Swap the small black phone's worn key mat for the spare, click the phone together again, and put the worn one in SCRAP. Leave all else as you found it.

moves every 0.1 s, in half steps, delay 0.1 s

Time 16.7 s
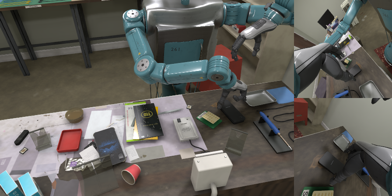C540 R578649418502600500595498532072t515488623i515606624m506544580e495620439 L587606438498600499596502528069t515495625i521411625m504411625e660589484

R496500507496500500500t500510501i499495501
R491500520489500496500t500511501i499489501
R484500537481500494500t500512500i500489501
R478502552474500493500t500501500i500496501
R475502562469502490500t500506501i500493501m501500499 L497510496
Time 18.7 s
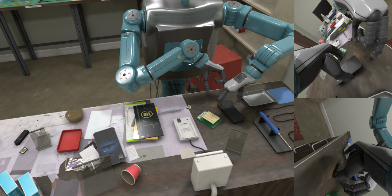C540 R568649443516588455595499532047t515505624i515589625m507544574e473633443 L576651422498600499595502531069t515495625i521411625m504411625e653608476

hold
L500502500500498500500
L500506500
L500510500
L500512500
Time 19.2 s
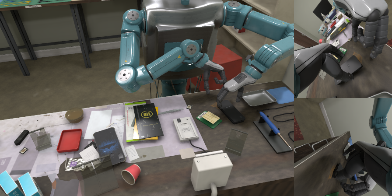C540 R568649443516588455595499532047t515505624i515589625m507544574e473633443 L576651422498600499595502532069t515495625i521411625m504411625e653608476

L500512500500498500500
L500510500
L500510500
L500510500
L500510500
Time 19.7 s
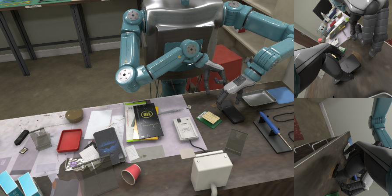C540 R568649443516588455595499532047t515505624i515589625m507544574e473633443 L576654422498600499594502533069t515495625i521411625m504411625e653610476

L500510500
L500510500
L500510500
L500508500
L499506502
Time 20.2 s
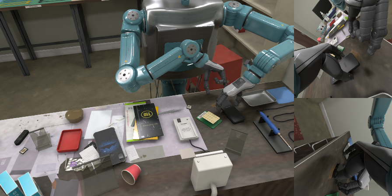C540 R568649443516588455595499532047t515505624i515589625m507544574e473633443 L576657422498600499594502533069t515495625i521411625m504411625e653611476

L499506502
L500506500
L500506500
L500504500
L500504500
